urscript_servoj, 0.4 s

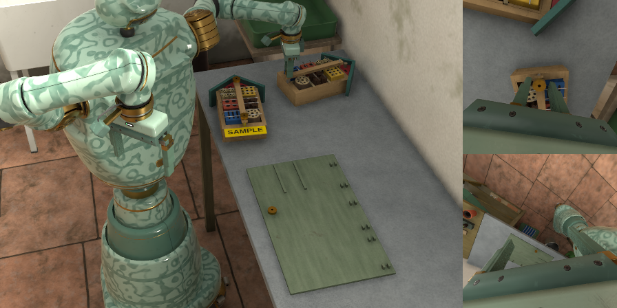R joints 148 42 -112 87 -104 135 -113, 440 -261 455, -1 0 -100, -96 -26 1, 110. L joints 117 140 -106 121 115 -118 -108, 122 579 105, 0 0 -100, -76 65 0, 35. Torso joints 348. Base. Camera 1196 -760 1262, -53 52 -67, 71 70 -2
servoj([2.5775, 0.7266, -1.9562, 1.5116, -1.8140, 2.3598, -1.9722]) # right
rq_move(0) # right
servoj([2.0499, 2.4421, -1.8585, 2.1082, 2.0005, -2.0634, -1.8891]) # left
rq_move(175) # left
set_torso([0.348])
set_base([0.000, 0.000, 0.0000])

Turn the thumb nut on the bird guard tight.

servoj([2.5757, 0.7265, -1.9560, 1.5118, -1.8140, 2.3584, -1.9712]) # right
servoj([1.9145, 2.4157, -1.8364, 2.1087, 1.9758, -1.9015, -1.0816]) # left
